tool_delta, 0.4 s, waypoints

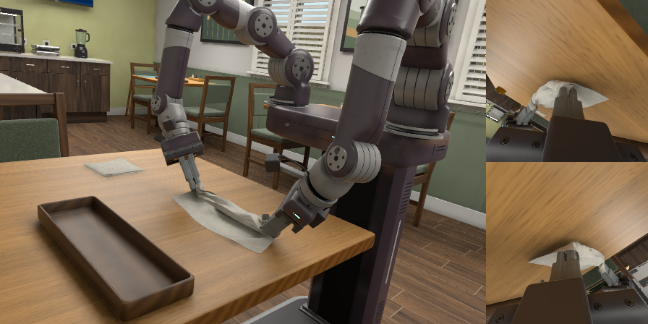R -82 299 854, 44 76 -48, 90 -33 29, 3. L 87 299 663, -41 76 50, -41 33 -85, 3. Base. Camera 332, 3 26 96, 99 -10 0

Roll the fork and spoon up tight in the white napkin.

R499487498501500580499 L499513497499500420499
